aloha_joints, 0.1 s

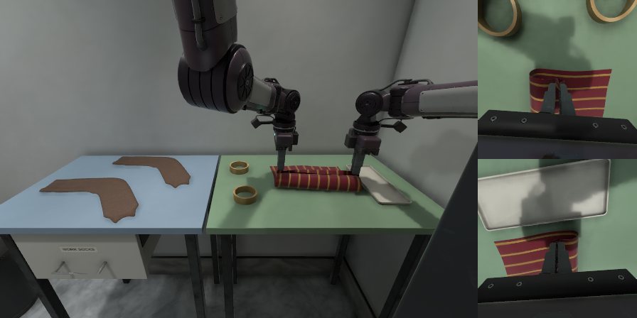R joints 6 5 -7 77 -40 -80 -42, 455 -175 62, 0 0 -100, -100 6 0, 2. L joints 17 -1 -23 64 -31 -78 -41, 484 55 62, -1 0 -100, 100 -6 -1, 6. Torso joints 917. Base. Camera -156 167 379, 91 4 -42, 4 -100 -1
[0.303, -0.017, -0.398, 1.109, -0.545, -1.368, -0.712, 0.06, 0.104, 0.094, -0.114, 1.347, -0.692, -1.401, -0.726, 0.02, 0.917, 0.000, 0.000, 0.000]

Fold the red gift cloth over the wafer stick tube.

[0.310, -0.015, -0.406, 1.102, -0.539, -1.359, -0.712, 0.23, 0.110, 0.095, -0.117, 1.341, -0.688, -1.398, -0.726, 0.23, 0.917, 0.000, 0.000, 0.000]
